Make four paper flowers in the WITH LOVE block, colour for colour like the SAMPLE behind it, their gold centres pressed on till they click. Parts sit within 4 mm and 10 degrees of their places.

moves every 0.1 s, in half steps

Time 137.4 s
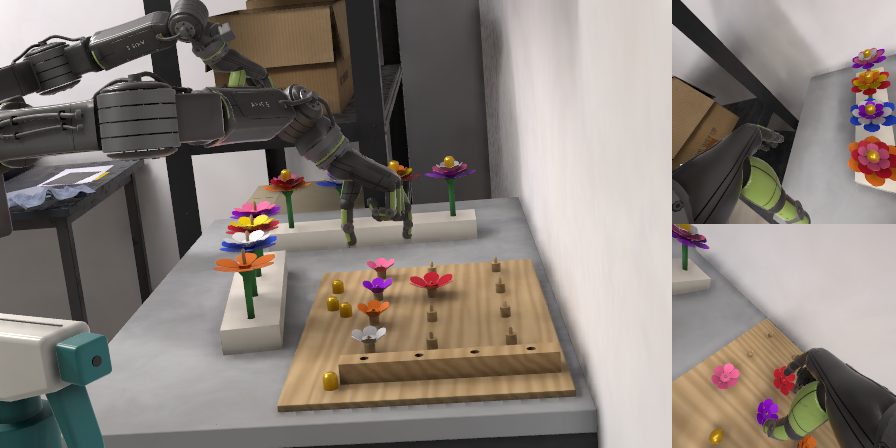C514 R508597608500600501600500503045t515506625i515588626m507543574r490540566l479540560e436537545 L455563728500600501419500441096t515512623i521394624m504394625r487393622l472396602e361531732

R581534469497522499500
R564526475499516498500
R543518483499510498500
R521508492
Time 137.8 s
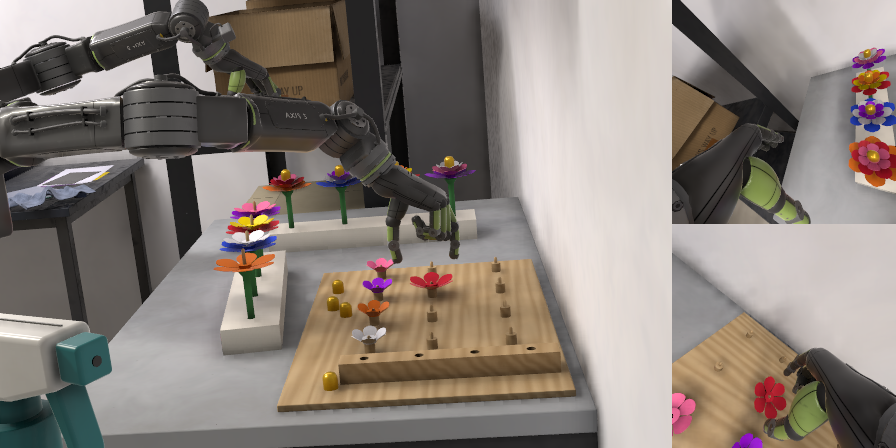C514 R523604602500600500600500491045t515506625i515588626m507543574r490540566l479540560e441539553 L455563728500600501419500441096t515512623i521394624m504394625r487393622l472396602e361531732

hold
hold
hold
R497512499e504498507
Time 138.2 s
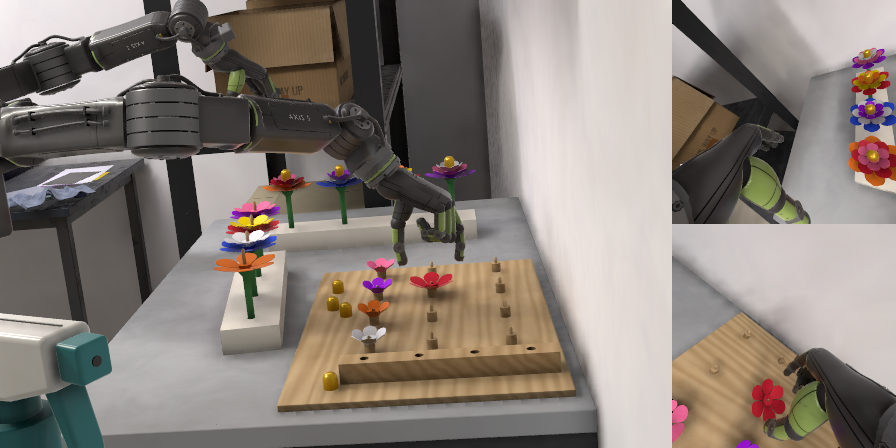C514 R524604602500600500600500490045t515506625i515588626m507543574r490540566l479540560e441539554 L455562728500600501419500441096t515512623i521394624m504394625r487393622l472396602e361531732

R496528500
R496532500
R497528499
R498520501
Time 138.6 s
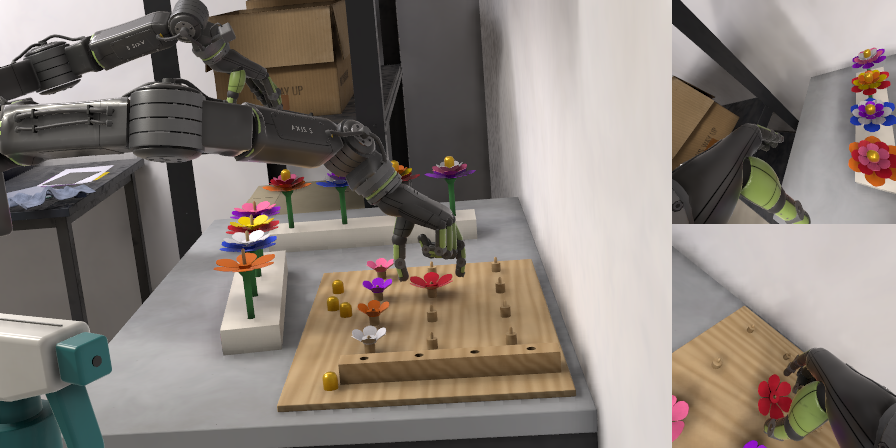C514 R523611601500600500600500491045t515506625i515588626m507543574r490540566l479540560e442540555 L455563728500600501419500441096t515512623i521394624m504394625r487393622l472396602e361531732

R496514502
R496506500
hold
hold
hold
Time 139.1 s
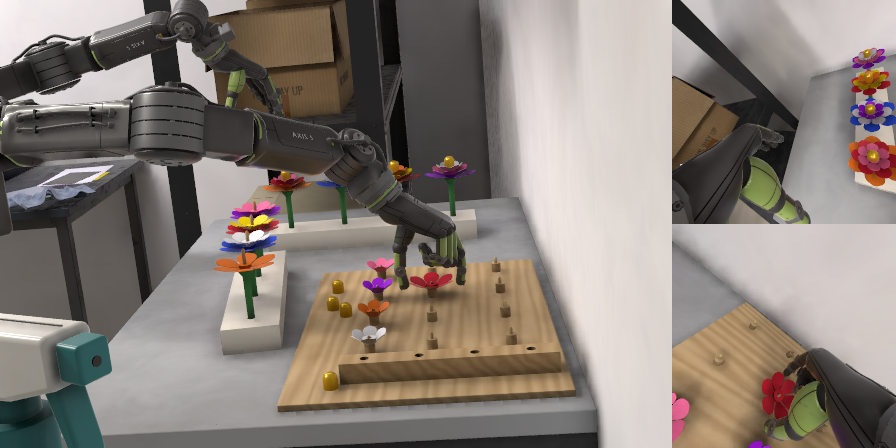C514 R523613601500600500600500490043t515507625i515587626m507543574r490540566l479540560e442541555 L455563728500600501419500441096t515512623i521394624m504394625r487393622l472396602e361531732

Rt500503500i500498500
hold
Rt500503500i500498500
Rt500503500i500497500
Rt500503500
Ri500497500
Rt500503500i500497500
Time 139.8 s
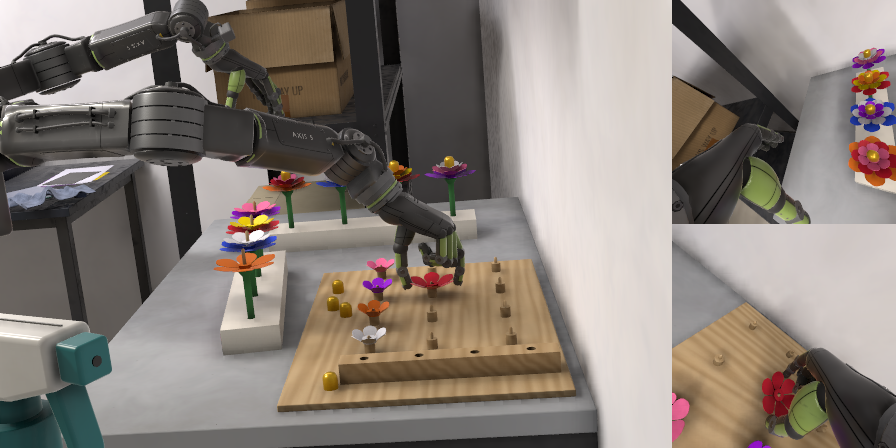C514 R523613601500600500600500490038t515510625i515584626m507543574r490540566l479540560e442541555 L455563728500600501419500441096t515512623i521394624m504394625r487393622l472396602e361531732

Rt500503500i500497500
Rt500498500i500496500
hold
Rt500500499i500500499
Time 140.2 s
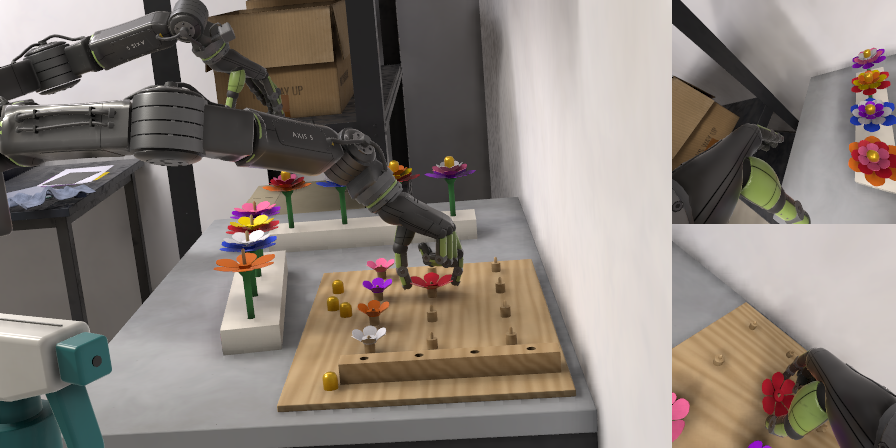C514 R523613601500600500600500490037t515509625i515580626m507543574r490540566l479540560e442541555 L455563728500600501419500441096t515512623i521394624m504394625r487393622l472396602e361531732

Rt500504500i500498500m500500499r500500499l500500499
R498492501i500499500m500500498r500500498l500500498
R496486502i500497500r500500497
R496478500t500503500m500500498l500500498
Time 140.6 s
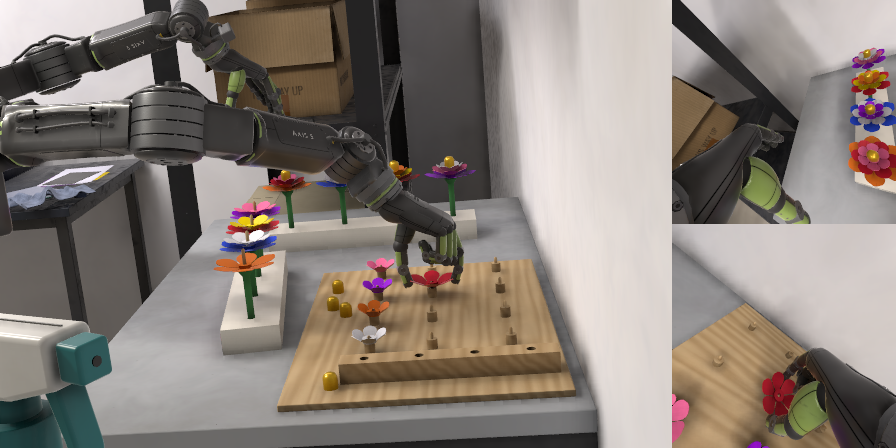C514 R523612602500600500600500490035t515511625i515580626m507543572r491540564l479540558e442541555 L455563728500600501419500441096t515512623i521394624m504394625r487393622l472396602e361531732

R497474499
R492466497500498500500
R480454492500496500500
R456450479500490500500
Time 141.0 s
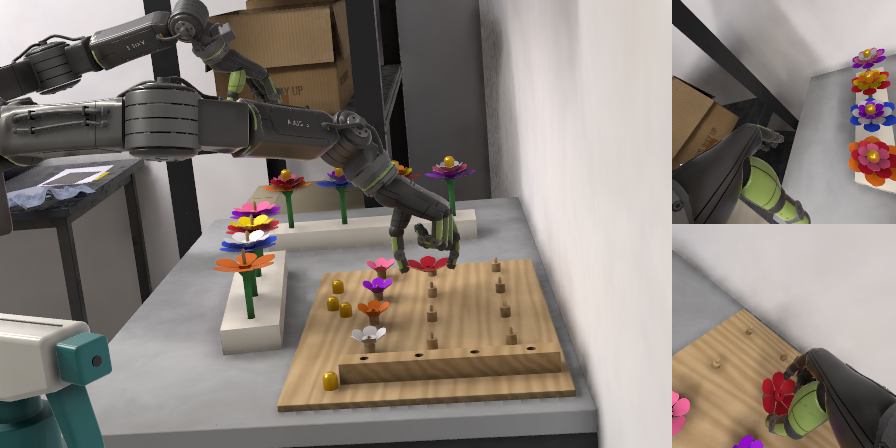C514 R522605601500600500600500492035t515512625i515580626m507543571r491540563l479540557e441539552 L455563728500600501419500441096t515512623i521394624m504394625r487393622l472396602e361531732

R428450467500482500500
R411452460500476500500
R404452456501472502500
R406452455499468503500
